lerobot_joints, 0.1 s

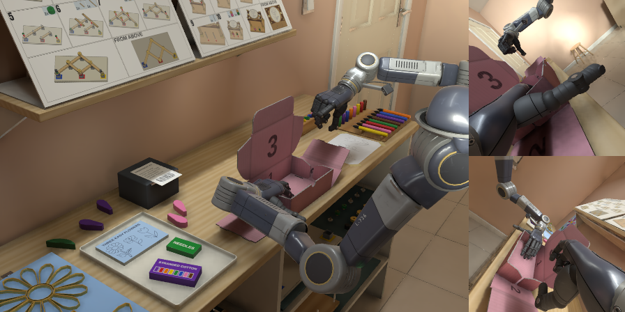R joints 61 80 -88 86 133 -60 -76, 496 -152 143, 14 37 -92, 8 92 38, 30, tips 16 16 107, 16 78 107, 6 44 75, -10 40 66, -22 39 59. L joints 36 39 -53 66 92 -81 -88, 499 71 -16, 5 -44 -90, 6 90 -43, 73, tips 123 -24 44, 22 -110 122, 4 -114 125, -13 -111 120, -29 -105 101. Torso joints 535. Base. Camera -114 1087 727, 54 -72 -44, -80 -60 2
{"right_j1.pos": 60.7, "right_j2.pos": 79.7, "right_j3.pos": -87.9, "right_j4.pos": 85.8, "right_j5.pos": 133.4, "right_j6.pos": -60.3, "right_j7.pos": -75.6, "right_grip.pos": 31, "right_thumb_x.pos": 16.1, "right_thumb_y.pos": 15.7, "right_thumb_z.pos": 106.9, "right_index_x.pos": 15.9, "right_index_y.pos": 78.1, "right_index_z.pos": 107.2, "right_middle_x.pos": 6.2, "right_middle_y.pos": 43.8, "right_middle_z.pos": 74.7, "right_ring_x.pos": -9.6, "right_ring_y.pos": 40.0, "right_ring_z.pos": 66.3, "right_little_x.pos": -21.5, "right_little_y.pos": 39.0, "right_little_z.pos": 59.2, "left_j1.pos": 35.9, "left_j2.pos": 39.2, "left_j3.pos": -52.6, "left_j4.pos": 65.8, "left_j5.pos": 92.3, "left_j6.pos": -81.1, "left_j7.pos": -88.0, "left_grip.pos": 76, "left_thumb_x.pos": 122.6, "left_thumb_y.pos": -24.2, "left_thumb_z.pos": 43.7, "left_index_x.pos": 21.6, "left_index_y.pos": -110.1, "left_index_z.pos": 122.5, "left_middle_x.pos": 3.9, "left_middle_y.pos": -114.2, "left_middle_z.pos": 125.2, "left_ring_x.pos": -12.6, "left_ring_y.pos": -110.7, "left_ring_z.pos": 120.4, "left_little_x.pos": -29.4, "left_little_y.pos": -105.3, "left_little_z.pos": 101.4, "t1.pos": 535.5, "forward.pos": 0.0, "left.pos": 0.0, "turn_left.pos": 0.0}

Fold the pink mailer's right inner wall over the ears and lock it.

{"right_j1.pos": 64.6, "right_j2.pos": 76.6, "right_j3.pos": -86.0, "right_j4.pos": 78.7, "right_j5.pos": 136.7, "right_j6.pos": -70.0, "right_j7.pos": -83.8, "right_grip.pos": 31, "right_thumb_x.pos": 16.1, "right_thumb_y.pos": 15.5, "right_thumb_z.pos": 106.7, "right_index_x.pos": 15.8, "right_index_y.pos": 78.1, "right_index_z.pos": 107.2, "right_middle_x.pos": 6.1, "right_middle_y.pos": 43.8, "right_middle_z.pos": 74.8, "right_ring_x.pos": -9.6, "right_ring_y.pos": 40.0, "right_ring_z.pos": 66.4, "right_little_x.pos": -21.4, "right_little_y.pos": 39.1, "right_little_z.pos": 59.2, "left_j1.pos": 35.5, "left_j2.pos": 39.2, "left_j3.pos": -52.7, "left_j4.pos": 65.0, "left_j5.pos": 91.8, "left_j6.pos": -80.6, "left_j7.pos": -87.8, "left_grip.pos": 72, "left_thumb_x.pos": 122.6, "left_thumb_y.pos": -23.8, "left_thumb_z.pos": 44.3, "left_index_x.pos": 20.0, "left_index_y.pos": -103.9, "left_index_z.pos": 124.7, "left_middle_x.pos": 3.3, "left_middle_y.pos": -112.6, "left_middle_z.pos": 125.7, "left_ring_x.pos": -12.5, "left_ring_y.pos": -110.8, "left_ring_z.pos": 120.4, "left_little_x.pos": -28.9, "left_little_y.pos": -106.0, "left_little_z.pos": 101.1, "t1.pos": 534.4, "forward.pos": 0.0, "left.pos": 0.0, "turn_left.pos": 0.0}
